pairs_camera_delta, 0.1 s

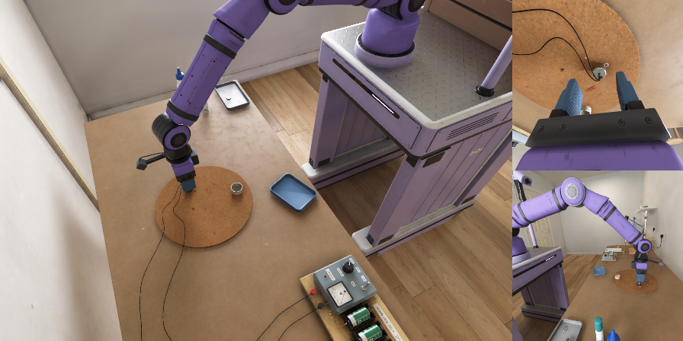R -207 23 954, 2 64 77, -42 -69 59, 56. Camera 810, -2 -64 -77

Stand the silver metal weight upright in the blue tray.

position x=-1 y=+13 z=+20 rotation rx=+0.0 ry=-0.2 rz=+0.2
